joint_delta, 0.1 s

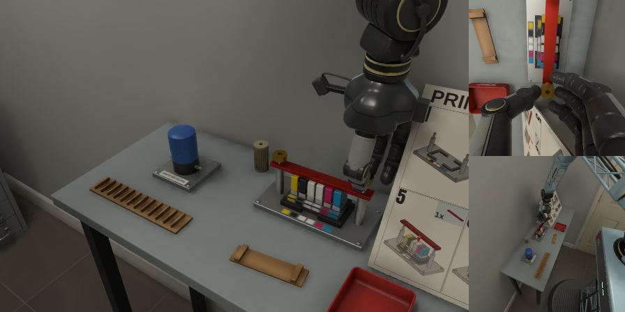R joints 51 65 4 90 -1 25 -41, 542 -522 128, 5 3 -100, 99 -14 4, 22, tips 0 -22 175, 30 13 176, 0 23 179, -30 13 176. Torso joints 805. Camera -22 -605 536, 71 42 -56, 47 -88 -6

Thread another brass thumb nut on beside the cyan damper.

R504503503497501501497485t500508497m500487496r500500500
